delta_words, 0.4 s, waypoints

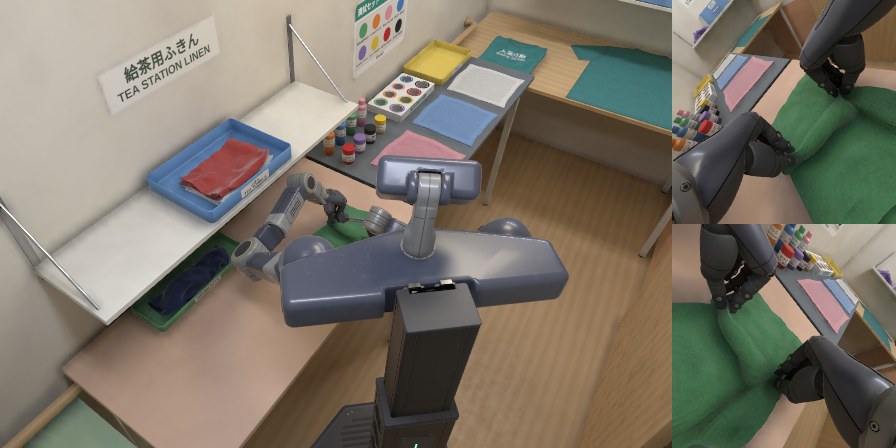R 126 1253 1140, 0 100 1, 19 -1 98, 0, tips 16 40 124, 22 53 126, 2 49 126, -13 47 122, -27 49 109. L 2 1238 1218, 0 100 1, -82 1 -58, 0, tips 16 -37 126, 23 -52 126, 3 -52 126, -13 -47 121, -28 -49 109. Base. Camera 1279, 0 72 69, 100 0 0

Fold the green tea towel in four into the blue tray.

R left 1 down 4 tipaway 0t503529487i497480492m503490495r500500500l500501500 L away 1 tipaway 0t502466484i496518492m502510495r500500500l500499500 B500500500
